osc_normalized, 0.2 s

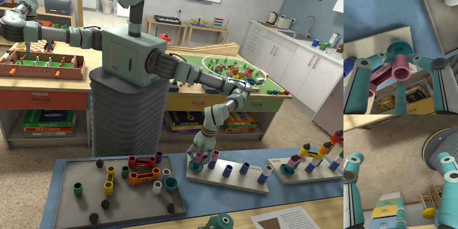R 165 -587 249, 0 0 -100, 0 100 0, 142, tips 0 -82 147, 71 41 147, -71 41 147. L 171 520 92, 0 -2 -100, 66 -75 2, 30, tips 0 23 145, 20 -11 145, -21 -11 145. Base. Camera 906 669 777, -76 -33 -55, -50 85 17

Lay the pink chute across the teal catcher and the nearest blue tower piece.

[-0.002, -0.002, -0.001, 0.000, 0.000, 0.000, -1.00, 0.000, 0.000, 0.000, 0.000, 0.000, 0.000, 0.000, 0.000, 0.000, -0.001, 0.001, 0.020, 0.000, 0.000, 0.000, 0.45, 0.000, 0.030, 0.007, 0.026, -0.017, 0.011, -0.021, -0.017, 0.011, 0.000, 0.000, 0.000]
